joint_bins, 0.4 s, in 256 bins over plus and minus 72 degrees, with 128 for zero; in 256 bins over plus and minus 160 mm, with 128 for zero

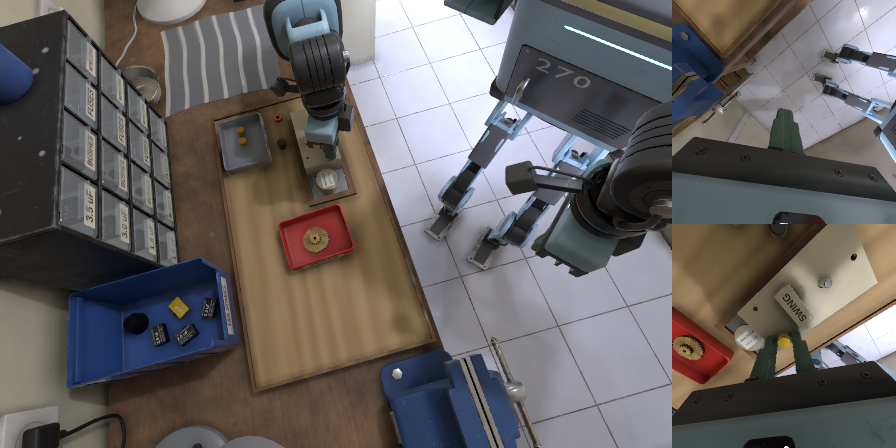R joints 112 71 -86 123 -90 91 -64, 411 -332 958, 1 1 -100, -90 -44 -1, 22. L joints 129 23 -84 105 106 -98 -3, 426 55 1085, 0 0 -100, -100 -4 0, 0. Torso joints 426. Base. Camera 670 -50 1532, -22 -28 -93, -61 78 -9

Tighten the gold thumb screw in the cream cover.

127 128 130 128 127 129 160 1 128 128 128 128 128 128 128 0 128 128 128 128
